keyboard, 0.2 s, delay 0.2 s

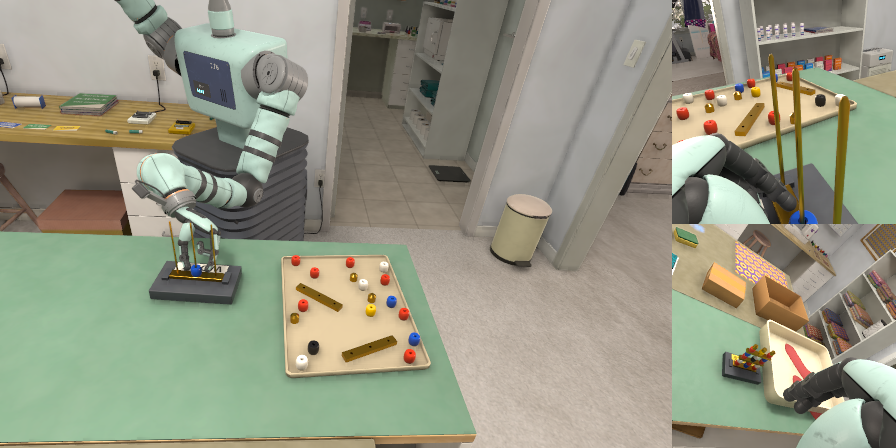R -503 62 917, 0 100 0, -56 0 -83, 81, tips 13 -10 103, 18 89 104, 3 90 105. L -221 487 592, 0 76 -65, -100 0 0, 15, tips 13 -20 104, 13 -58 106, 5 -38 58. Base. Camera 536, 5 53 85, 100 -9 0

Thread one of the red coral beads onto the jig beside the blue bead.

L> d15 r13 w12 z3 middle 0 0 1
